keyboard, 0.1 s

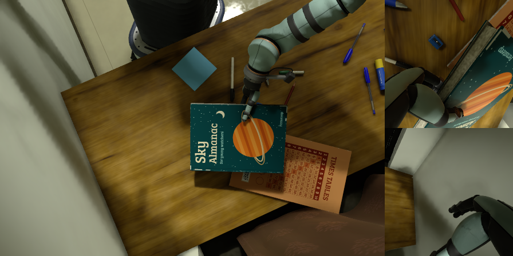R -235 564 350, 0 100 0, -35 0 -94, 81, tips 13 -10 103, 18 89 104, 3 90 105. L 139 979 144, -29 14 -95, 3 -99 -16, 14, tips 13 -25 104, 19 -51 105, 4 -52 105. Camera 1087, 0 99 12, 100 0 0

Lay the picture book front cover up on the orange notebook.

L> d21 s10 e1 x14
